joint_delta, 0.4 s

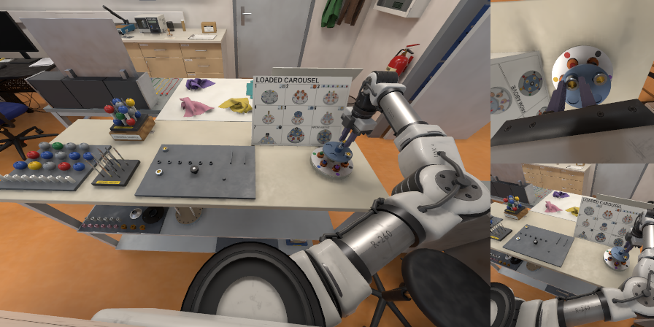R joints 66 99 -87 64 -83 96 -104, 776 -350 112, 0 0 -100, -97 -23 0, 25. Torso joints 614. Base. Camera 248 6 543, 66 5 -75, 8 -100 0

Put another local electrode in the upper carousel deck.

R501495497503497494502475 B500500500
